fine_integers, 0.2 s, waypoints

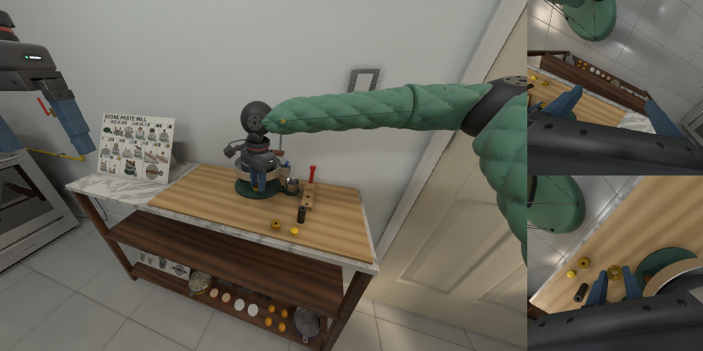R 615 56 132, 0 1 -100, 71 71 0, 27. L 376 347 354, 0 0 -100, 0 100 0, 110. Camera 148 9 447, 86 5 -51, 6 -100 0
61541,5605,13202,-12036,-28954,-86,2678,37557,34653,35397,1,-31401,20,11000

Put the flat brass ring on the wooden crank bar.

68528,6029,19202,-7883,-30368,-86,16,37570,34622,35388,-3,-31407,8,11000
